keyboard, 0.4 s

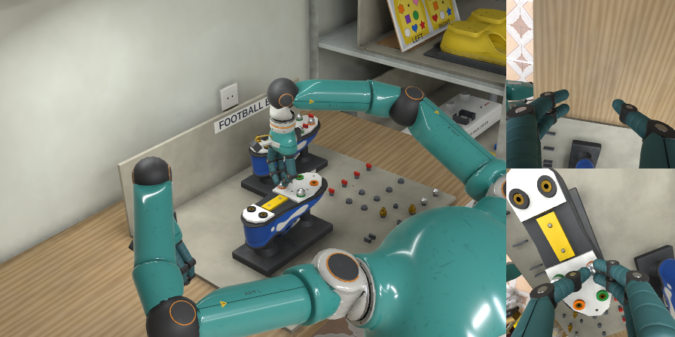R 26 902 1489, -3 100 4, -46 -5 89, 3, tips 0 -9 143, 12 12 147, -12 11 147. L -220 900 1137, 1 100 1, -82 0 58, 62, tips 0 40 145, 12 -39 146, -12 -39 147. Base. Camera 1076, -3 50 86, 100 5 0

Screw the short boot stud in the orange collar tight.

R> a1 w1 k1 q26 z13 thumb 0 -8 2 index 0 9 0 middle 0 9 0
